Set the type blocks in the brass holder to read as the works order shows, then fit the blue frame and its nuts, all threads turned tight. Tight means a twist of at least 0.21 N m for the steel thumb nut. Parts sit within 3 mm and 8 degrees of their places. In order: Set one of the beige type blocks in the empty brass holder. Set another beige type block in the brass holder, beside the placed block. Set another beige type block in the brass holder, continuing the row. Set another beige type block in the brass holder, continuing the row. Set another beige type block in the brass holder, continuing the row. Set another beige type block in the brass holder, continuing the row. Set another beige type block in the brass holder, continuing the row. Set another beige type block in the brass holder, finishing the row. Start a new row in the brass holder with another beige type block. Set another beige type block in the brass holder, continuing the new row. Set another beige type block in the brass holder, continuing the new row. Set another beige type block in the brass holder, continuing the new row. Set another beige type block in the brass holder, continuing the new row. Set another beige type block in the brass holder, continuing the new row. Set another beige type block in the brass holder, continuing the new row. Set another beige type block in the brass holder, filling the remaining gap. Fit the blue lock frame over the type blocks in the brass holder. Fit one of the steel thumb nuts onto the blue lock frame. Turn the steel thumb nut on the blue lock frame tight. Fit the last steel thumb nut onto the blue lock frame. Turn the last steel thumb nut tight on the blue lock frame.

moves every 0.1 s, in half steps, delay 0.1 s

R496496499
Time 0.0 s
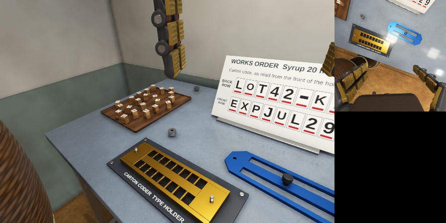C528 R519515298500600500595500468132e440376294

B504499500
B512496500
R500498502 B521493500
R503500505 B525491500
B522492500
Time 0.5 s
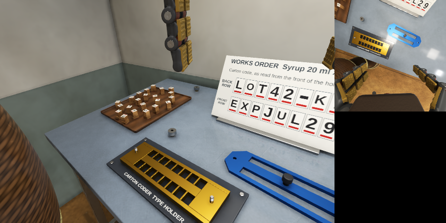C528 R521514301501600500595500468132e443376298

B513496500
hold
hold
hold
hold
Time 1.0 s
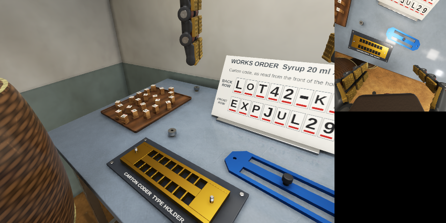C528 R525514307500600500595500468132e446376303

hold
hold
hold
hold
hold
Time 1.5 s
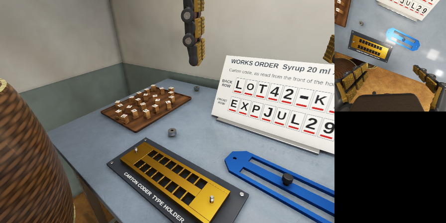C528 R526515308500600500595500468132e447376304

R497496497500500500460
R497500503500500500460
R495504513500502500460
R488514534500508500500
R479524557500514500500
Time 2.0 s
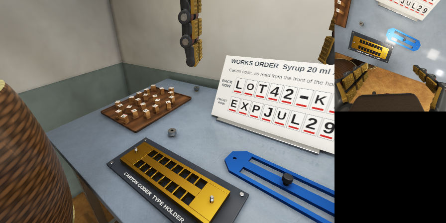C528 R526515309500600500595500468132e447376304

R470536583500518500460
R465544605500522498460
R462552619502526499460
R459556622502528500460
R459556624502528500460
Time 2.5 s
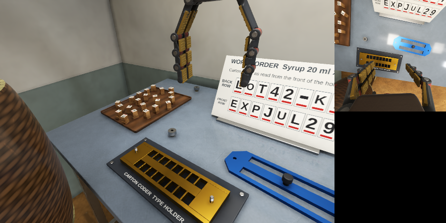C528 R518528336500600499585499448092e450380315

R459556624502528499460
R460556626502528499460
R460556626504528499500
R458556626504528501500
R458556626502528500500
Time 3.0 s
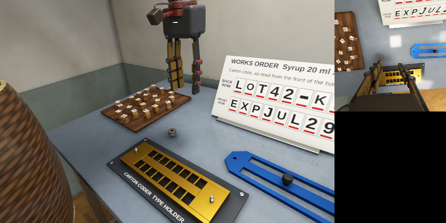C528 R508544371500600499569499427046e454390335

R460556626502528499500
R460556626504528499500
R461554622504528499500
R465550615502526499500
R469542598502522500500
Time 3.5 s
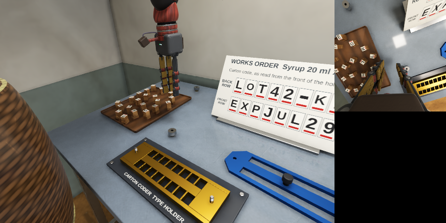C528 R497561405500600499547499412038e455405359

R475534574504518501500
R485526546504512499500
R493518521
R498510508
R500506502
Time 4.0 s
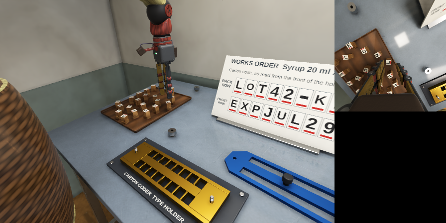C528 R493569420500600499537499407038e454415371

R500504500
hold
hold
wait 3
R497496497
R497492497
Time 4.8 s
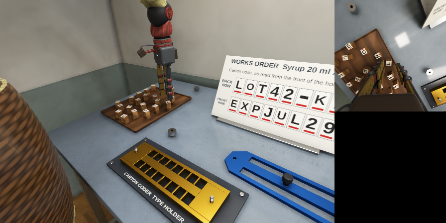C528 R493571420500600500537500407038e454416371

R497492497
hold
hold
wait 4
R496496499500502500492
R496498501500504500500
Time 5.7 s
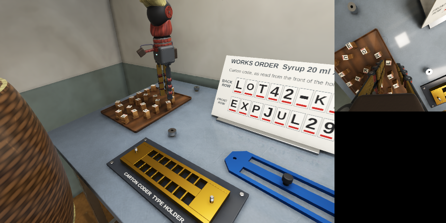C528 R493570420500600500537500407038e454416371

R495500503500508500500
R495506505500510500500
R495518505500508500500
R496530501500506500500
R496532499
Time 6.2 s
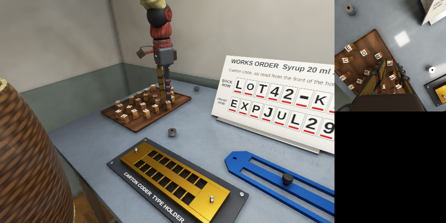C528 R493572421500600500531500405030e454418372

R497528497500500500486
R498516500
R499506498502500500484
hold
hold
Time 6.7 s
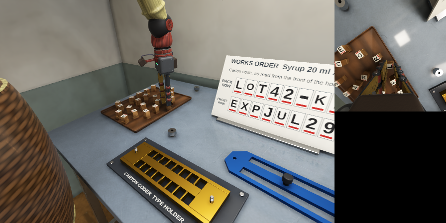C528 R492579422500600500530500405020e456423374

hold
hold
R496494499
R497484497
R499464498
R499448496500502498500
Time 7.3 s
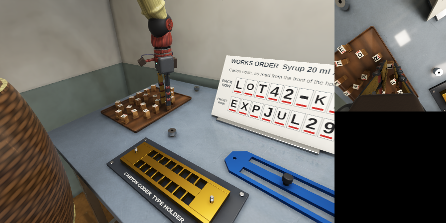C528 R492578421499600500530500404019e456422374

R495440485500506498500
R491444467498512500500
R489458442498524501500
R487476415500536502500
R485490390500546500500
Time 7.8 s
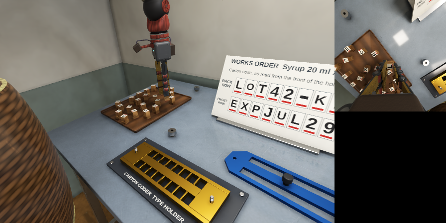C528 R491566416501600500523500403019e452410367

R481494377500550500500
R479496370498552500500
R477496367498554500500
R477498369498556501500
R478498372498554501500
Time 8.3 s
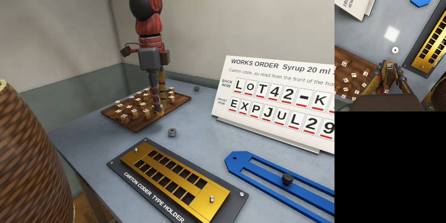C528 R486564381500600501473501404019e453400350

R480500382498548500500
R481506397498542500500
R486516427496530499500
R492524455496520499500
R496530481498510500500
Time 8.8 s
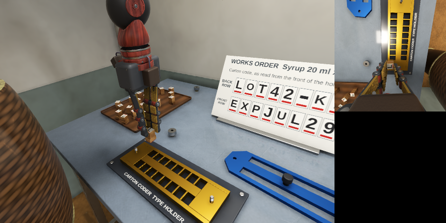C528 R482566352500600501436501423019e455397336

R497530493
R497522497
R499512498
hold
hold
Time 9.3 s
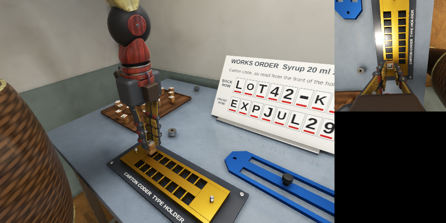C528 R481573350500600500433500426019e460403337

hold
hold
R498498500
hold
hold
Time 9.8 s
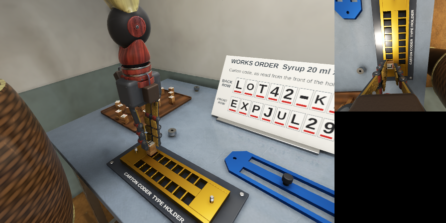C528 R481574350500600500433500426019e460403337

hold
R498498500
R498500501
R500502502
hold
R498500500
R498502500
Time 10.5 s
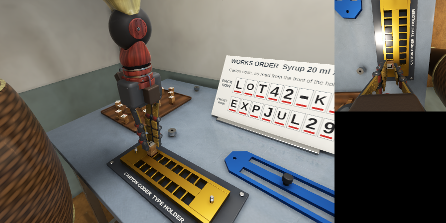C528 R482575350500600500433500426019e460404338

R499504498
R499504498
R496506499
R496506499
R498506500
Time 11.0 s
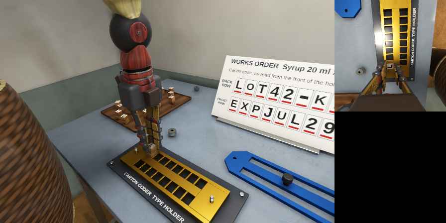C528 R482576350500600500433500426019e461405338

R499506498
R499506498
R498504500
R498496500
hold
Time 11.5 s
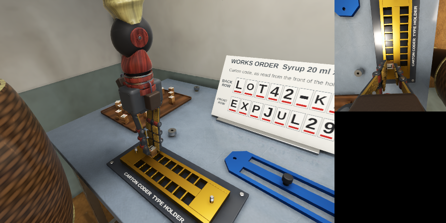C528 R482578350500600500433500426019e463407339

hold
hold
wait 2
R496496499500500500511
R498494500
hold
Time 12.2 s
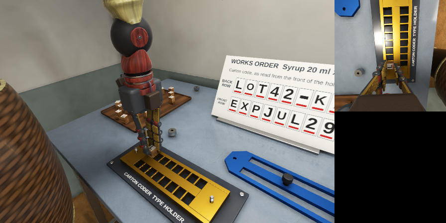C528 R481578350500600500433500426019e462407339

hold
hold
R497494497
R496486499
R499474506
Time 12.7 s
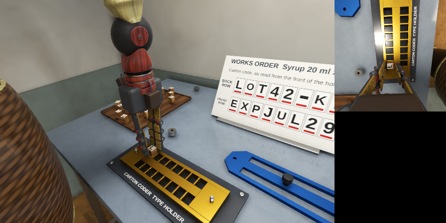C528 R482578350500600500433500426030e462406339

R501462521
R503454542
R510462572
R514476598
R516488617
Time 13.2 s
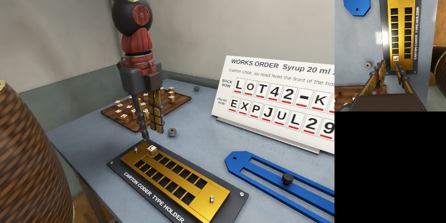C528 R483569360500600500433500426030e456400341

R518494625
R517496629502498500500
R515496629
R515496629
R517498629
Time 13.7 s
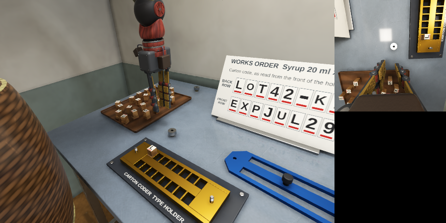C528 R488568394500600499433499425030e453406358

R517498629502498500500
R518498627
R519496623
R516496617
R511498595
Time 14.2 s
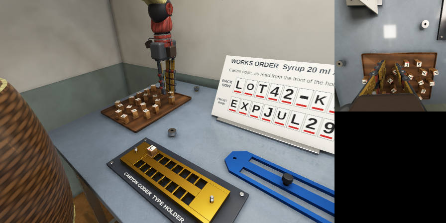C528 R494568429499600499434498425030e453419375

R507502567502498499500
R505510538
R502516517
R499516504
R499512498
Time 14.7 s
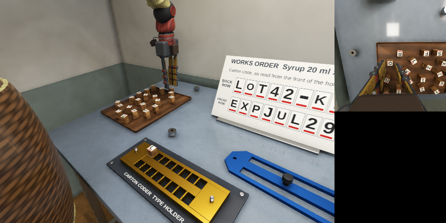C528 R496570446500600499435499424030e453429383

hold
hold
hold
hold
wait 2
R498500500500504500500
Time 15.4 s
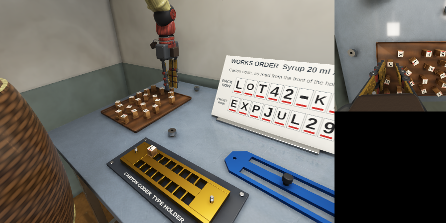C528 R496572446500600500435500424030e453430383

R499506498500508500500
R499514498502508500500
R499520498502508499500
R499522498
R499518498500500500486
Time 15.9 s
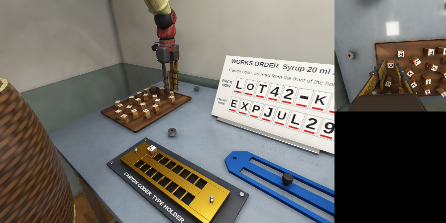C528 R496576446500600500430500428030e454432383

R499510498500500500500
R499504498500500500481
hold
hold
hold
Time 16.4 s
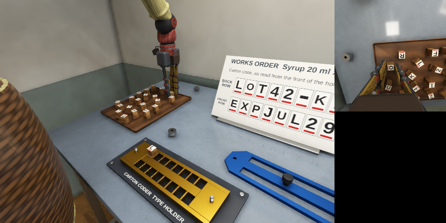C528 R496579446500600500430500428023e455435384

hold
hold
hold
R499492498
R499482498
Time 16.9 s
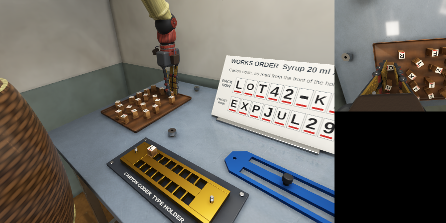C528 R496579446500600500430500428019e455435384

R497464497
R497448495500498500500
R497440487500490500500
R494444472500476500500
R493460451500456500500
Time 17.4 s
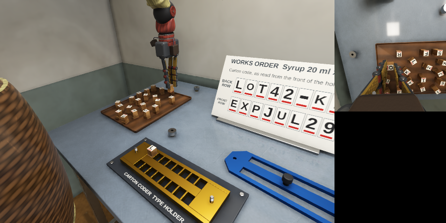C528 R496569444500600501434501425019e453427381

R492476430498438500500
R491488414498424500500
R490494403498414501500
R489498399500408502500
R489498397500408500500
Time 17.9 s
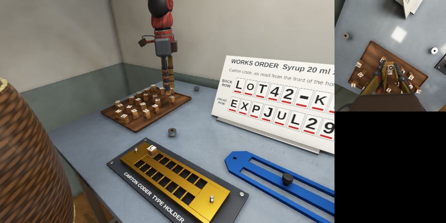C528 R494564426500600501487501401019e452414371

R489496399498408500500
R487496398498408500500
R489496399498406500500
R489498399498406500500
R489496399498408500500
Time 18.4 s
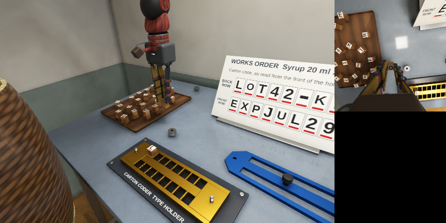C528 R491564395500600501573501432019e453405358

R487496398498408500500
R489496399498406500500
R489498399498406500500
R488498401498408500500
R488498403500410500500
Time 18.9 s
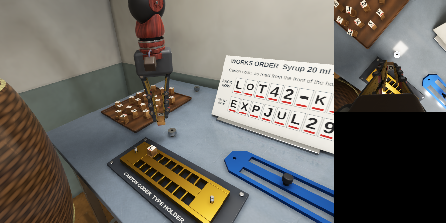C528 R488565368500600501599500512019e455400344

R488500409500416500500
R490504420498426500500
R493514441498446500500
R496524464498464500500
R496530483498482500500
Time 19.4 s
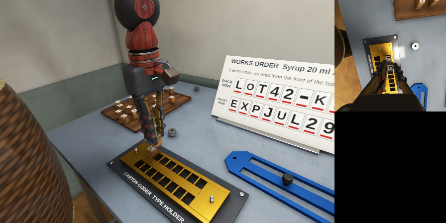C528 R486567347499600501571500570019e458398332

R499528494500494498500
R499522498
R497512497
R496504499500500500500
hold
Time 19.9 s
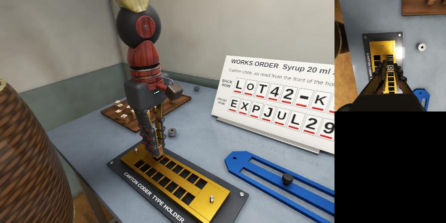C528 R486574346500600500567500574019e462403333

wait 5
R499498498
hold
R499500498
R499504498
R499506498
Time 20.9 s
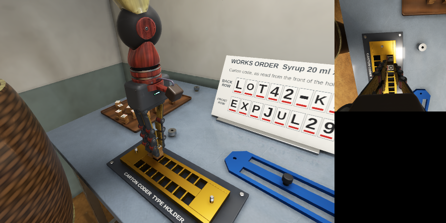C528 R486574346500600500567500574019e463404333

R498506500
R498508500
R499510498
R499508498
R499508498
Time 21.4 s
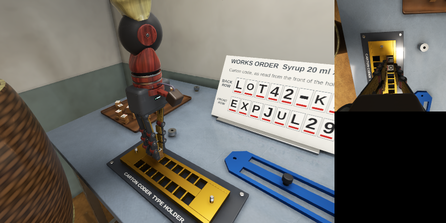C528 R486577346500600500567500574019e464407334

hold
R499500498
hold
hold
R498496500500500498511
hold
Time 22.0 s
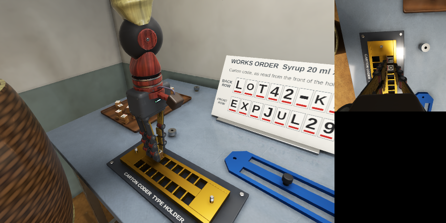C528 R486579346500600500567500574019e465408334

hold
R499496498
hold
R496494499
R496486499
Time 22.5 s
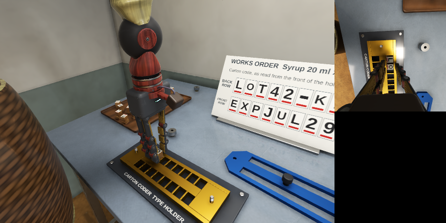C528 R487578346500600500567499574030e465408334

R495474503
R494460515500504500500
R494452534500510500500
R493458564500518500500
R489472592500526502500
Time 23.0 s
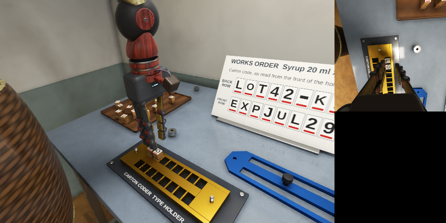C528 R486570351501600501571499570030e460401335

R486486614500530502500
R485494626500534500500
R484498630500536500500
R484498630502536500500
R484496630502536500500
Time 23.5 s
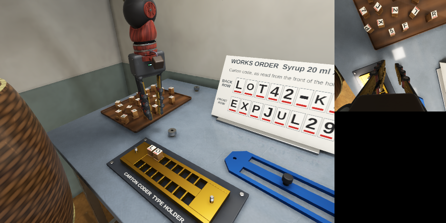C528 R483568384500600499589500546030e452402352

R484496630502536500500
R484498632502536500500
R484498632502536500500
R486498632504536499500
R486498632504536499500
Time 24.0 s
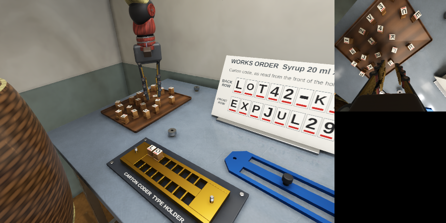C528 R479567420500600499599500514030e446410370

R484498630502536500500
R484496630502536500500
R487498628502534500500
R488498624502534499500
R488500606502530499500
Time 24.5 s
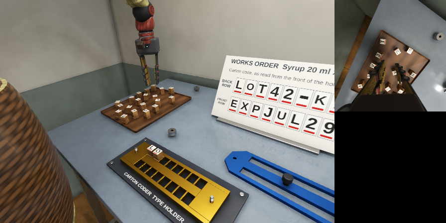C528 R476567452500600499599500483030e442424386

R489500584504522499500
R494508552504514501500
R498514526502508500500
R500518508502504500500
R500516500
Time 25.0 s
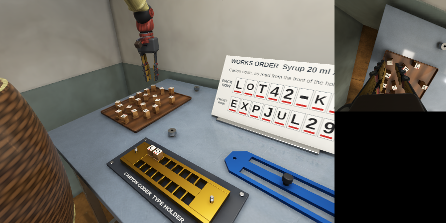C528 R473570473500600499594500465030e439437395

R501508496
hold
hold
R501498496
R500498498
hold
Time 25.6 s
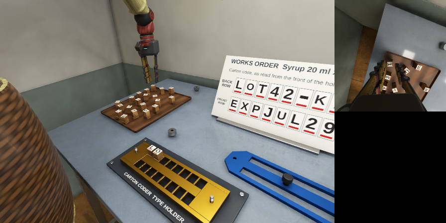C528 R474572473500600500594500465030e440439396

hold
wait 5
R501496496
hold
R501496496
hold
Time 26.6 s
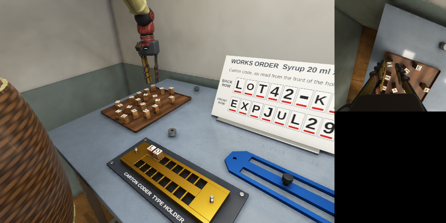C528 R474572473500600500594500465030e440439396

hold
R499500498
R499504498
R499514498500498500500
R499522498
R499524496
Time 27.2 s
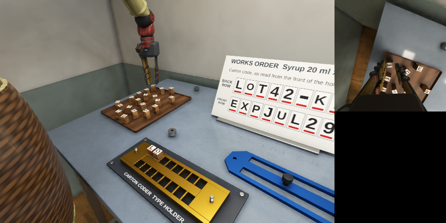C528 R474575473500600500594500466030e440440396

R499518498502500500486
R500510498
R501504496500500500481
hold
hold
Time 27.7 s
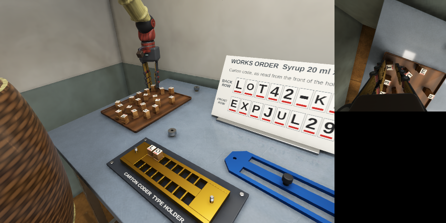C528 R474580473500600500594500466030e441444397

hold
hold
hold
hold
hold
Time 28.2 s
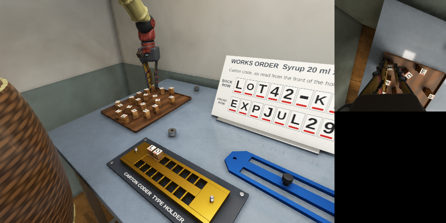C528 R474579473500600500594500466019e440444397

hold
R499490498
R499482498
R500464498
R499450494
R502440482500506500500
R504444464500514500500
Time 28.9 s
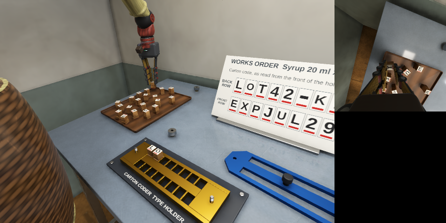C528 R474573473500600500594500466019e440439395

R508458438500526500500
R512474412500536500500
R516488389498546500500
R517492375498554501500
R519498367498556501500
